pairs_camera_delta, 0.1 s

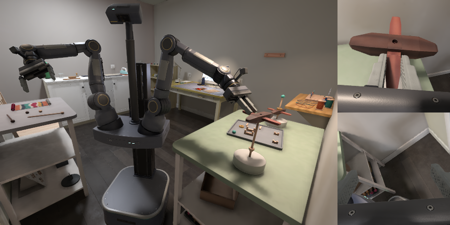R -588 -134 693, 54 75 -38, -84 51 -20, 110. L 337 -7 622, 37 78 -51, -89 14 -43, 21. Base. Camera 444, 1 -94 -35

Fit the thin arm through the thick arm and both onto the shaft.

R: position x=+0 y=+0 z=+0 | L: position x=-3 y=+4 z=+0 rotation rx=+0.0 ry=+0.1 rz=+0.1 grip=-21 | base forward=+0 left=+0 turn_left=+0.0
